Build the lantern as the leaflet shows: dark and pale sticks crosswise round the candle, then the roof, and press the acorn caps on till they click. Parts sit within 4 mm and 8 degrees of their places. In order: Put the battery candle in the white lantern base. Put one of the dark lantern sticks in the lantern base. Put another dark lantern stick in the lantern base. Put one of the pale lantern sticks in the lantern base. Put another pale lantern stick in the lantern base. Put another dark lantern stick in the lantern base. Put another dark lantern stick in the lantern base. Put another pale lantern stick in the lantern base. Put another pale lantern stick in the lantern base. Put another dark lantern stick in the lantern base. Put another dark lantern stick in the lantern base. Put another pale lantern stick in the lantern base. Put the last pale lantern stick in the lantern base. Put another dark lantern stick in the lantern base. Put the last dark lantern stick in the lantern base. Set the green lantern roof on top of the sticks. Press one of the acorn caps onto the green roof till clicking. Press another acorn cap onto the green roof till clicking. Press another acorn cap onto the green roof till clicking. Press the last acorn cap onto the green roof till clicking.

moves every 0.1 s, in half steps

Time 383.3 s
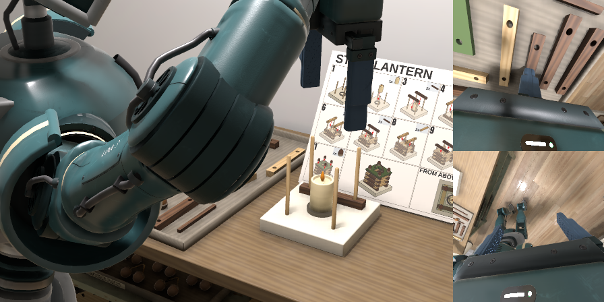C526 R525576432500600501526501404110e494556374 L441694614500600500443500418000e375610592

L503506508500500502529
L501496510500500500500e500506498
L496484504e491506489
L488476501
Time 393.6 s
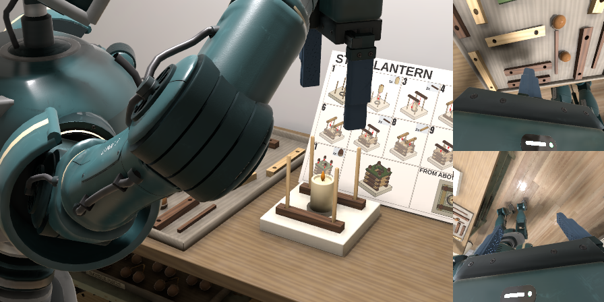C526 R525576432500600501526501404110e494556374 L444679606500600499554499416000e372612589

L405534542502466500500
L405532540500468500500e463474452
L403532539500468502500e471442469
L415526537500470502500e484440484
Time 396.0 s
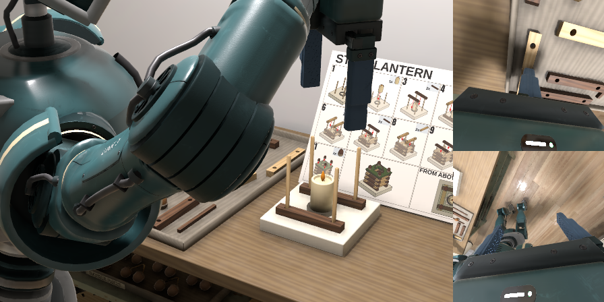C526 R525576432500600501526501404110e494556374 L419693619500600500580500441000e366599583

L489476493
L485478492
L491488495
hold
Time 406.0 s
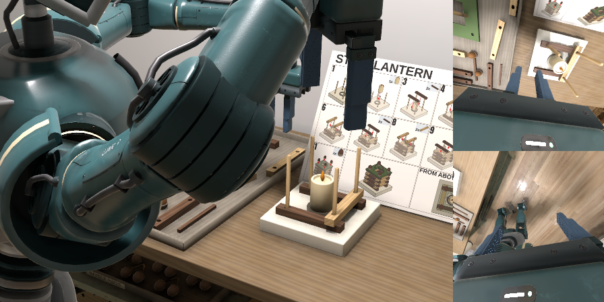C526 R525576432500600501526501404110e494556374 L523654592501600500583499444029e450601613

L418522567
L420522566500502500500
L420526566
L420528566500502502500
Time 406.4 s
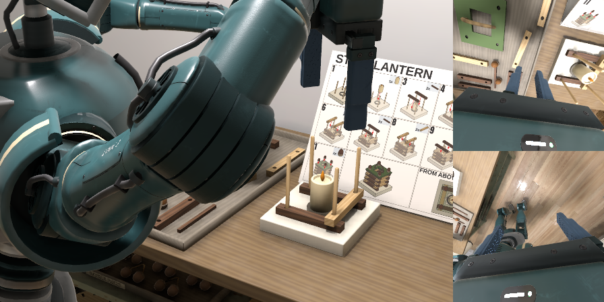C526 R525576432500600501526501404110e494556374 L505660607501600500582499443029e430601616

L420530564500502502500
L420532566500502500500
L422534564500502500500
L422536564
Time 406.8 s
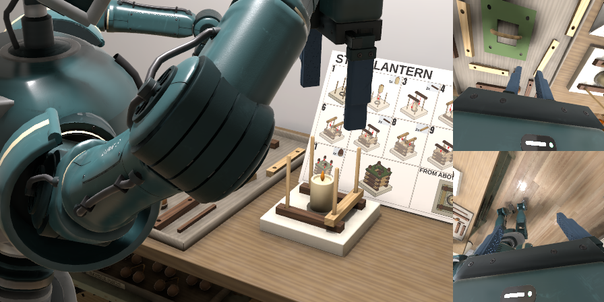C526 R525576432500600501526501404110e494556374 L488667621500600500581499442029e414601614

L422540564500502502500
L423542562
L425542560500502500500
L427544560
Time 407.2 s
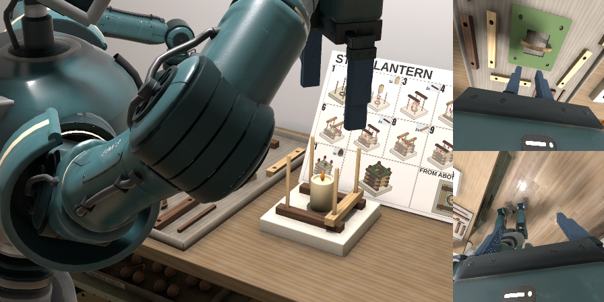C526 R525576432500600501526501404110e494556374 L472676634500600499580500441029e404599611

L429548560502502500500e473500491
L429552558e481502494
L438548551500502500500e490502499
L451538539500502500500
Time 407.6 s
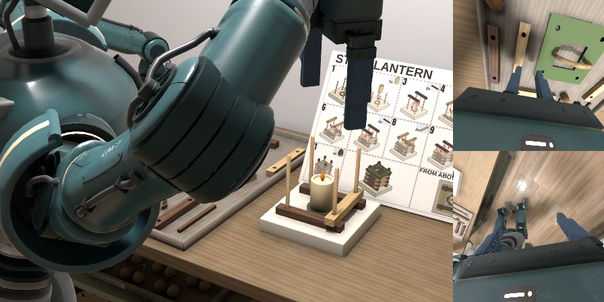C526 R525576432500600501526501404110e494556374 L457686647500600500580500440029e400599610

L471526523
L489512509
L498502502
hold
hold
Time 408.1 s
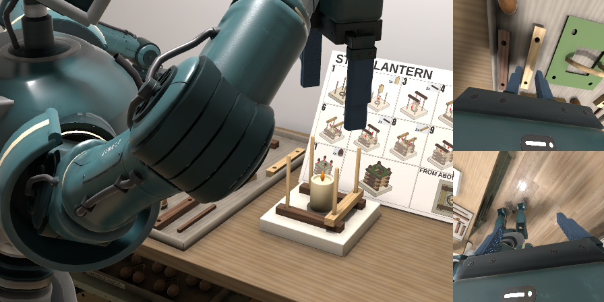C526 R525576432500600501526501404110e494556374 L453690650500600500579500439029e400600610

L500514498
L502528496
L502532498
L500528498
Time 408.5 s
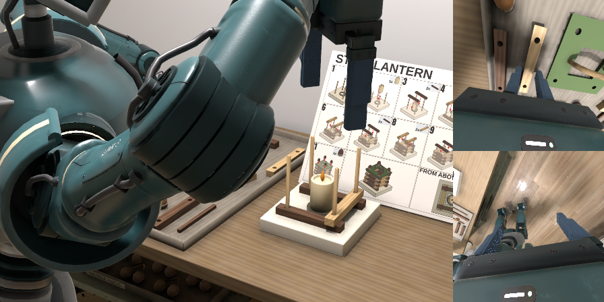C526 R525576432500600501526501404110e494556374 L454693649500600500579500439029e402600611

L498516500
hold
L500500500
L500500498500500500471
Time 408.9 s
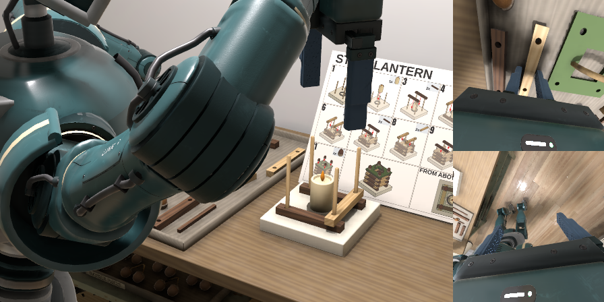C526 R525576432500600501526501404110e494556374 L453696649500600500579500439029e403600611

hold
hold
hold
hold
hold
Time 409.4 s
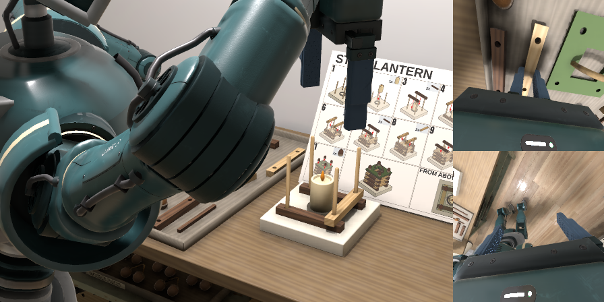C526 R525576432500600501526501404110e494556374 L453696649500600500579500439019e403600611

L504474498
L509446495
L524424481
L540418466500498500500
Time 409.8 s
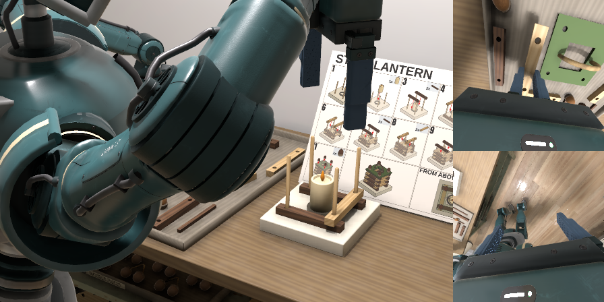C526 R525576432500600501526501404110e494556374 L456686647500600500579500439019e399599610

L555420456
L562428449498498500500
L569438441498498500500
L571446440500496500500
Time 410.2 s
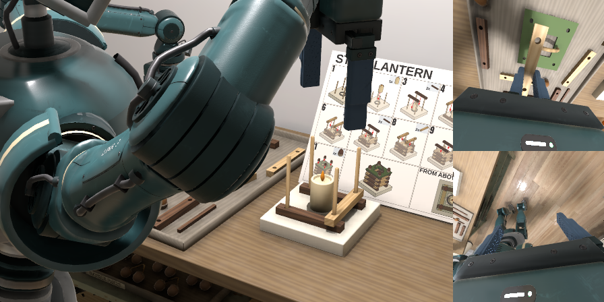C526 R525576432500600501526501404110e494556374 L470669635500600500581500441019e400599610

L575454438
L578458436500498500500
L578464434
L580468432500498500500
